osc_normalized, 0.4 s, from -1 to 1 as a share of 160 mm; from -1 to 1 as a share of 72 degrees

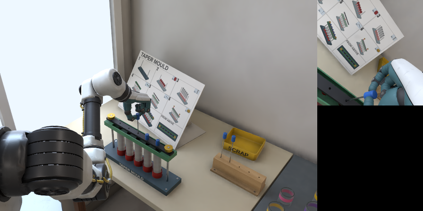R 530 -354 1020, -11 -14 -98, 70 -72 3, 3, tips 18 34 106, 18 58 108, 6 45 63, -10 43 56, -22 42 51. Base. Camera -426 -314 1729, 82 -10 -56, -11 -99 1

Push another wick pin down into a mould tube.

[-0.002, 0.000, -0.261, -0.003, -0.002, 0.000, 0.99, -0.002, -0.013, 0.010, -0.003, 0.012, 0.010, 0.000, 0.000, 0.000, 0.000, 0.000, 0.000, 0.000, 0.000, 0.000, 0.000, 0.000, 0.000]
